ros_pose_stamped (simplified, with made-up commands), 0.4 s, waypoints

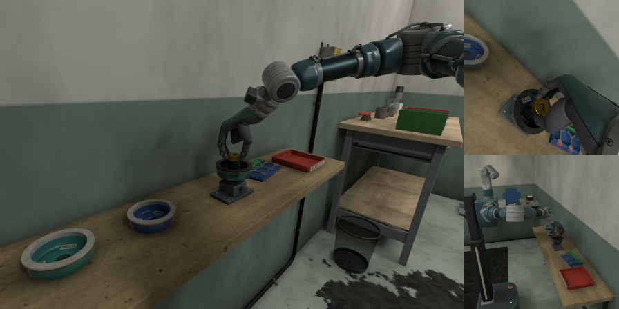R 565 -199 964, -1 -2 -100, 98 18 -1, 25, tips 10 26 123, 25 66 125, 5 67 124, -10 43 56, -22 42 51. Base. Camera 166 260 1165, 63 -71 -31, -74 -67 5
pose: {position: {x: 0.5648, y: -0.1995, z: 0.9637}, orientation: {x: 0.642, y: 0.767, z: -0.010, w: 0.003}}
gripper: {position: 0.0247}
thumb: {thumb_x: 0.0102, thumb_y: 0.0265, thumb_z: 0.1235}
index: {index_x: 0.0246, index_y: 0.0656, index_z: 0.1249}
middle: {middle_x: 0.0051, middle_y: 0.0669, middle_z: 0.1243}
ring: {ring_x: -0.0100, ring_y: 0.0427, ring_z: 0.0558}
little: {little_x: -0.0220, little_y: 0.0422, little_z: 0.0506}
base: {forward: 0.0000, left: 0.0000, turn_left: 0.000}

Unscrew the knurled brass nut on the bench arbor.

pose: {position: {x: 0.5653, y: -0.1994, z: 0.9600}, orientation: {x: 0.402, y: 0.916, z: -0.007, w: -0.003}}
gripper: {position: 0.0095}
thumb: {thumb_x: 0.0184, thumb_y: 0.0658, thumb_z: 0.1062}
index: {index_x: 0.0216, index_y: 0.0477, index_z: 0.1189}
middle: {middle_x: 0.0051, middle_y: 0.0474, middle_z: 0.1159}
little: {little_x: -0.0217, little_y: 0.0422, little_z: 0.0505}
base: {forward: -0.0001, left: -0.0001, turn_left: 0.000}
